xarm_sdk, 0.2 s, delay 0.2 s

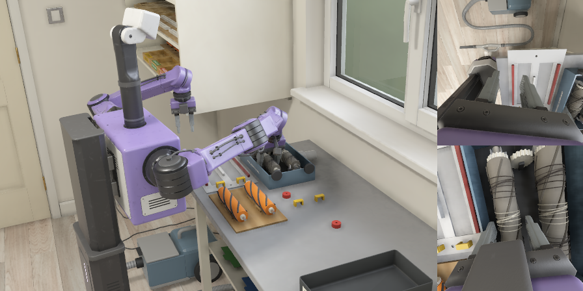R 585 139 49, 4 34 -94, 99 -13 0, 60. L 355 381 157, 0 0 -100, 94 -33 0, 42. Base. Camera -382 -1545 964, 38 84 -40, 90 -44 -6
right.set_servo_cartesian([585.1, 139.4, 48.9, -179.8, -19.8, 82.7])
right.set_gripper_position(543)
left.set_servo_cartesian([355.5, 380.8, 156.8, 180.0, 0.0, 70.6])
left.set_gripper_position(380)
base.move(0.0, 0.0, 0.0)

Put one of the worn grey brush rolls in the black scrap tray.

right.set_servo_cartesian([584.4, 138.9, 49.2, -180.1, -20.2, 82.8])
right.set_gripper_position(272)
left.set_servo_cartesian([355.2, 380.8, 156.8, 180.0, 0.0, 70.6])
base.move(0.1, 0.0, 0.0)
